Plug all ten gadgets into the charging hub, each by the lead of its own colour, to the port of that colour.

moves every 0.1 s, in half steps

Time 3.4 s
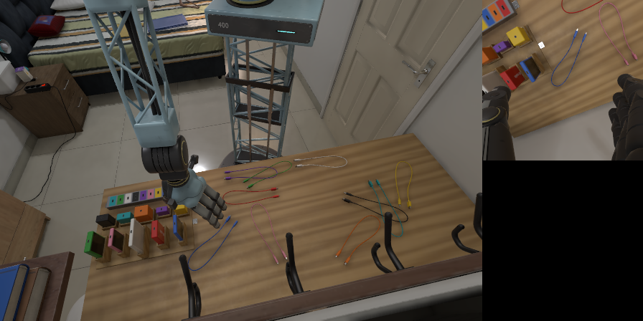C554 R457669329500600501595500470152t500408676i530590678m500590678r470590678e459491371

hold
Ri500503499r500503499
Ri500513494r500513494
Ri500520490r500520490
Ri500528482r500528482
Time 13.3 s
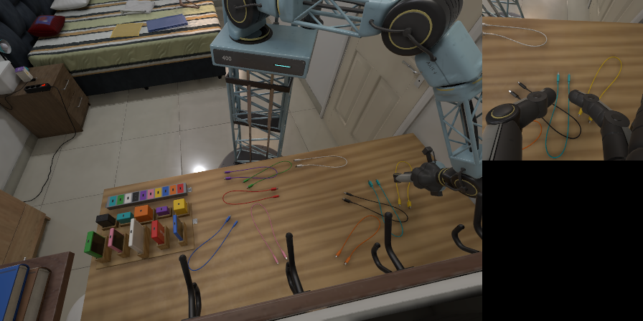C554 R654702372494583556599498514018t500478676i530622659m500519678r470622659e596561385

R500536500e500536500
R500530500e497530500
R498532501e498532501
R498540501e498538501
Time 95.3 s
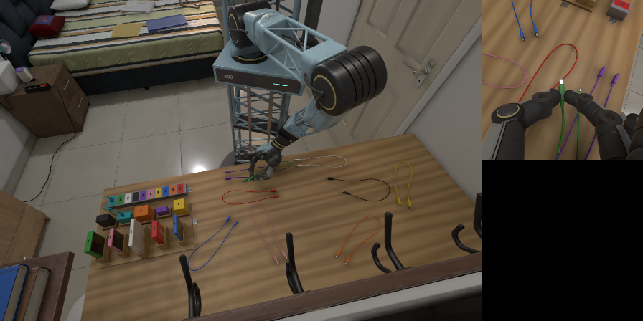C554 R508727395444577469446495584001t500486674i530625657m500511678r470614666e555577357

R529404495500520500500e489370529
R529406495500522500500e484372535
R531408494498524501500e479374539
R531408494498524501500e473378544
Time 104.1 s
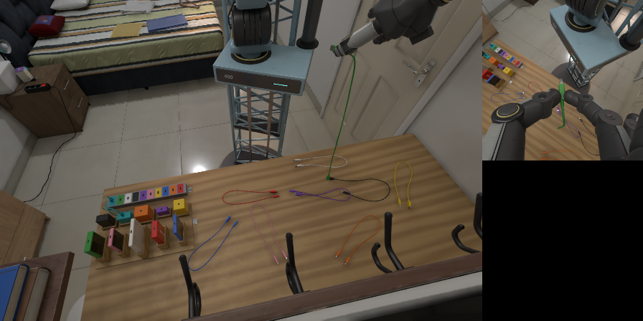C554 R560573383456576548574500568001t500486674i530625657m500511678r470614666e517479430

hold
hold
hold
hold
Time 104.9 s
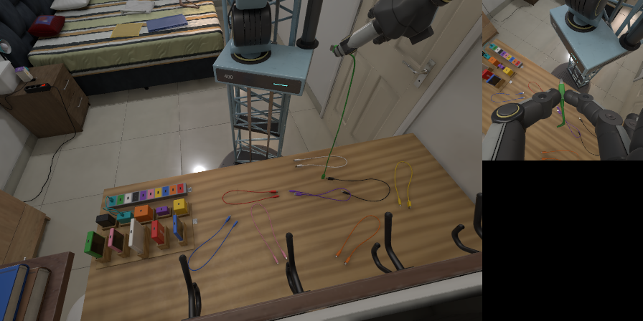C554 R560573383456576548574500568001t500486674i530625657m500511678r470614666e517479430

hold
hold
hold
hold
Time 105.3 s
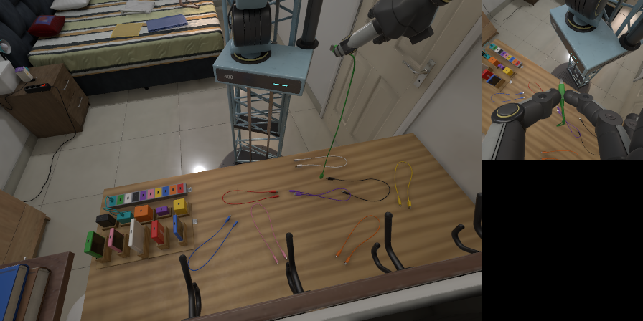C554 R560573383456576548574500568001t500486674i530625657m500511678r470614666e517479430

hold
hold
hold
hold
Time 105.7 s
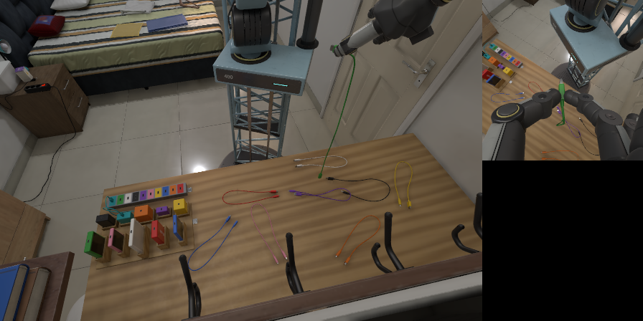C554 R560573383456576548574500568001t500486674i530625657m500511678r470614666e517479430

hold
hold
hold
hold
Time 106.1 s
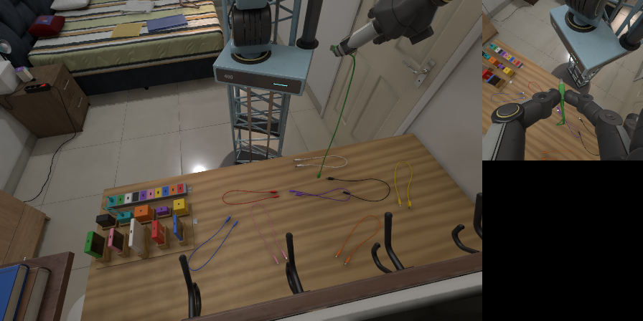C554 R560573383456576548574500568001t500486674i530625657m500511678r470614666e517479430

hold
hold
hold
hold
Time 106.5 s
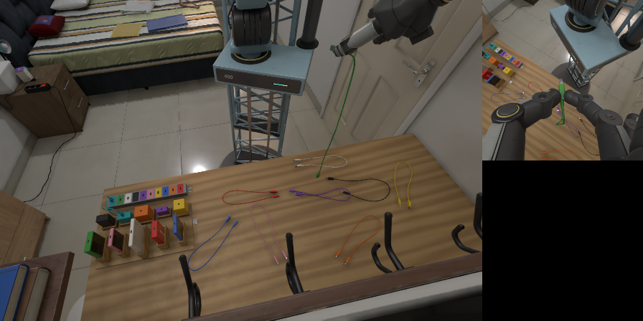C554 R560573383456576548574500568001t500486674i530625657m500511678r470614666e517479430

hold
hold
hold
hold
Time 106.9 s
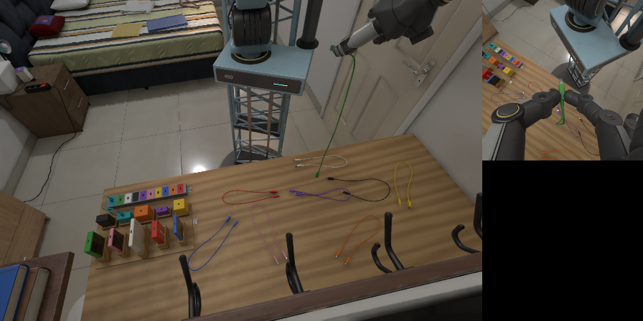C554 R560573383456576548574500568001t500486674i530625657m500511678r470614666e517479430

hold
hold
hold
hold
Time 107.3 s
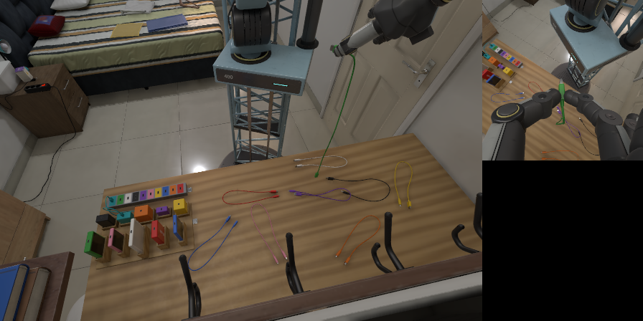C554 R560573383456576548574500568001t500486674i530625657m500511678r470614666e517479430

hold
hold
hold
hold
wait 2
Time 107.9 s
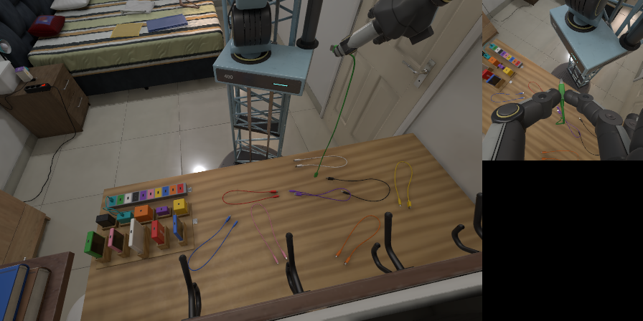C554 R560573383456576548574500568001t500486674i530625657m500511678r470614666e517479430

R485514507500504503500
R467530513499506506500
R449546519502498509500
R437558523507488512500
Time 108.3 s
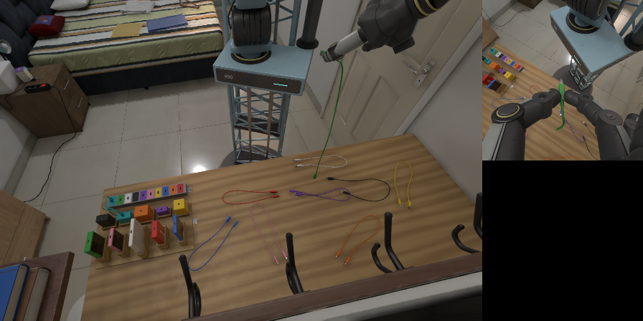C554 R554579385454574548574502567001t500486674i530625657m500511678r470614666e516478431

R428570528515478513500
R425578530521470511500
R423580532524468502500
R424580533524468494500
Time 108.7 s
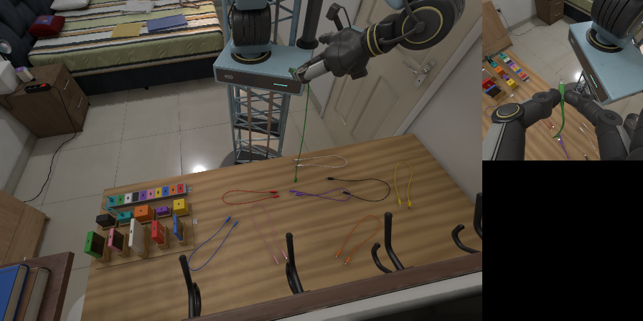C554 R537595392440564548560496580001t500486674i530625657m500511678r470614666e515480426

R419580535517468492500
R414578533511468494500
R412576533506474495500
R408578528502484496500
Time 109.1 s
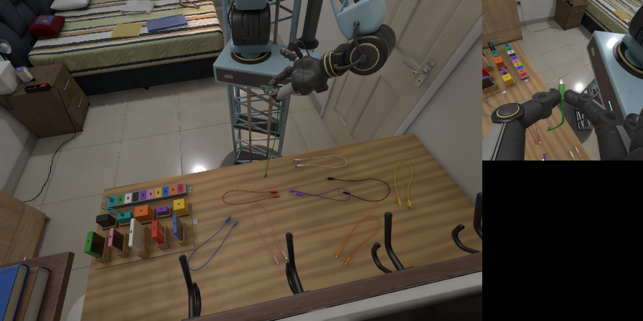C554 R518612399432561541540485590001t500486674i530625657m500511678r470614666e512481424

R403576522500498497500
R401572519502508496500
R397568514502520496500
R395564508498532497500
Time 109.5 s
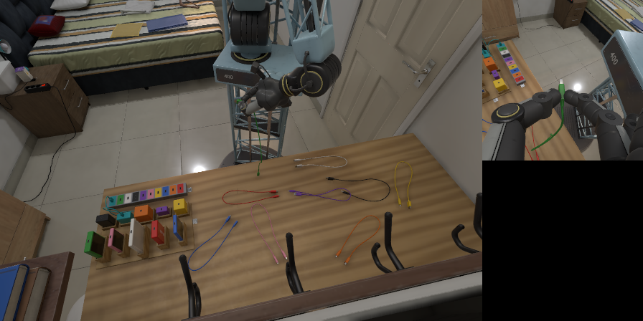C554 R497628403436562545545482588001t500486674i530625657m500511678r470614666e505484416

R394558501492538499500
R394552496486540501500
R392546495475538504500
R391542490468534504500
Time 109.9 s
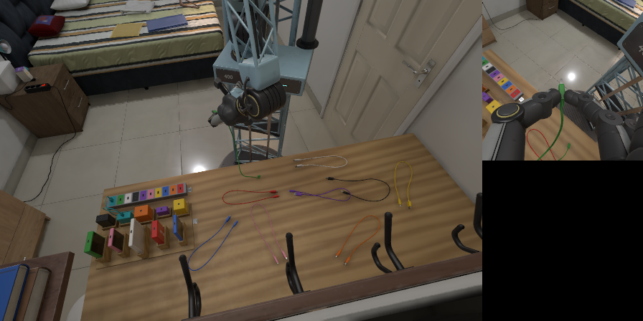C554 R474640403451567556569490572001t500486674i530625657m500511678r470614666e492488410

R392536488462528504500
R391532486460522501500
R388530486459516496500
R385530485458512495500
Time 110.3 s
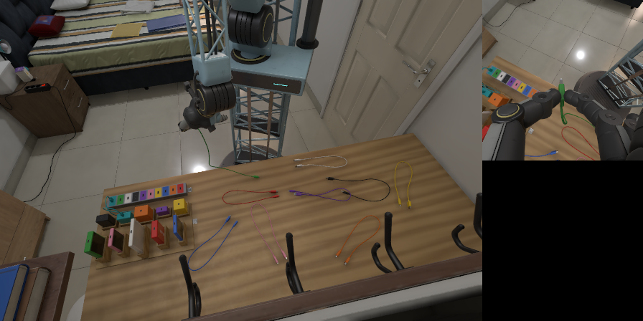C554 R451649401461581544581507559001t500486674i530625657m500511678r470614666e482487416

R385532483458510495500
R387532481456508496500
R388536483455506497500
R392540485454504495500
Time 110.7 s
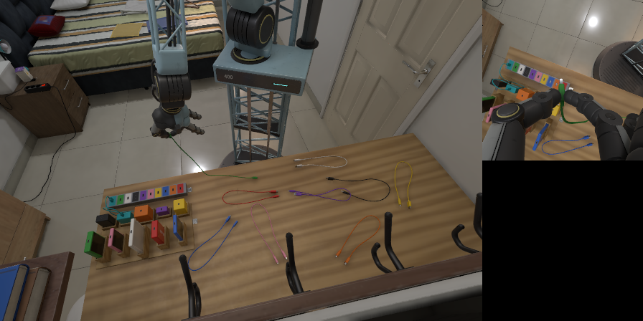C554 R427657397467592520585520548001t500486674i530625657m500511678r470614666e472487422

R401542486457502493500
R408544485461500492500
R412546485461498489500
R412552485462496484500
